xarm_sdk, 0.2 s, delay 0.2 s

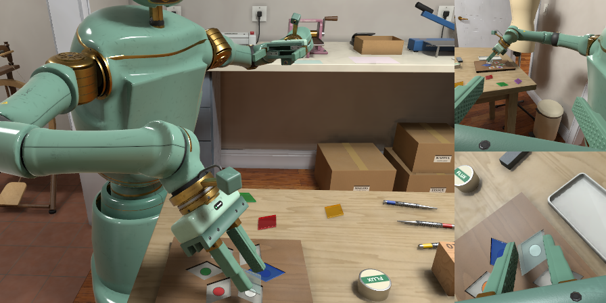R 708 -342 42, 63 10 -77, 16 -99 0, 32. L 372 244 216, 16 -98 -7, -98 -15 -11, 110. Camera 944 -684 425, -57 71 -42, 78 62 -1
right.set_servo_cartesian([708.0, -342.4, 41.9, 179.8, -39.7, 9.1])
right.set_gripper_position(249)
left.set_servo_cartesian([371.9, 244.4, 215.9, -122.3, -82.5, -138.8])
left.set_gripper_position(850)

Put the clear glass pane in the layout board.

right.set_servo_cartesian([706.2, -345.7, 36.1, 179.7, -39.6, 9.5])
right.set_gripper_position(201)
left.set_servo_cartesian([372.2, 244.7, 215.6, -122.1, -82.4, -139.0])
